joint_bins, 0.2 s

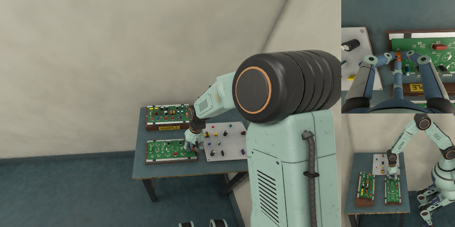R joints -8 26 113 -1 35 -50, 409 64 36, -6 0 -100, 52 85 -3, 11, tips 0 -14 146, 13 7 146, -10 6 146. Torso joints 231. Base. Camera 54 204 685, 68 -5 -73, -7 -100 0

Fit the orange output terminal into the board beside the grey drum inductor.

128 129 128 128 127 128 0 128 128 128 128 128 128 128 128 128 128 128 128 128
